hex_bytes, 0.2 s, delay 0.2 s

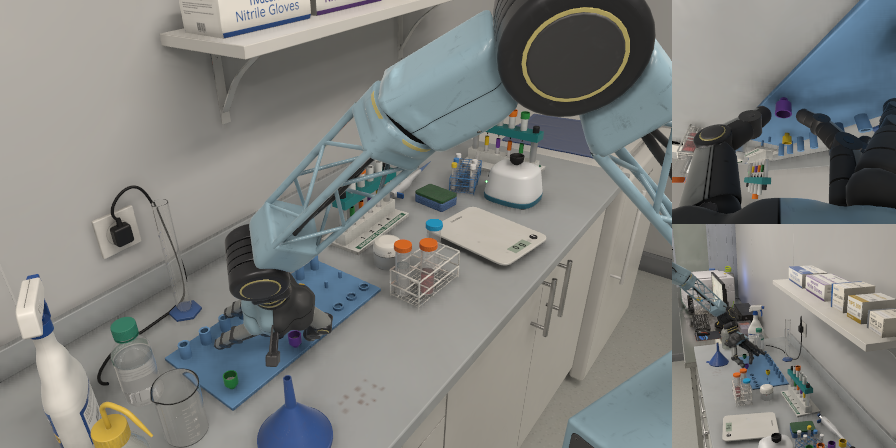R -112 647 756, 6 87 49, -99 0 12, 34, tips 0 -30 176, 30 125 157, 0 27 178, -30 119 162. Base. Camera 1592, -3 50 87, 100 5 0

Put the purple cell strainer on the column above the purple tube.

80C80780E800800800C68800800800800800800800800800800800800800800800
